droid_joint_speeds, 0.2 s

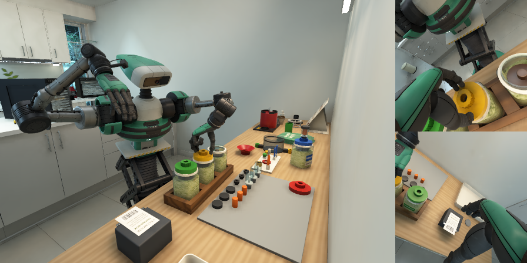R joints 116 70 -57 118 -84 98 -146, 424 -240 366, 0 -1 -100, 96 27 0, 96, tips 15 -12 123, 21 106 124, 4 106 125, -13 107 122, -28 104 102. L joints 111 25 -94 73 134 -104 -105, 480 71 176, 1 -1 -100, 93 37 1, 54, tips 16 -12 124, 24 -82 125, 6 -82 125, -10 -41 63, -22 -40 56. Torso joints 191. Base. Camera 1115 -442 491, -77 58 -27, 61 79 -1

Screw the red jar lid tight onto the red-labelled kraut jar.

[0.00, 0.00, 0.00, 0.00, 0.00, 0.00, 0.00, 0.00, 0.000, 0.000, 0.000, 0.000, 0.000, 0.000, 0.000, 0.000, 0.000, 0.000, 0.000, 0.000, 0.000, 0.000, 0.000, 0.11, 0.01, 0.12, -0.10, 0.08, -0.14, 0.16, 0.42, -0.005, 0.008, 0.000, 0.005, -0.002, 0.000, 0.000, 0.000, 0.000, 0.000, 0.000, 0.000, 0.000, -0.003, 0.005, 0.000, 0.000, 0.000, 0.00]
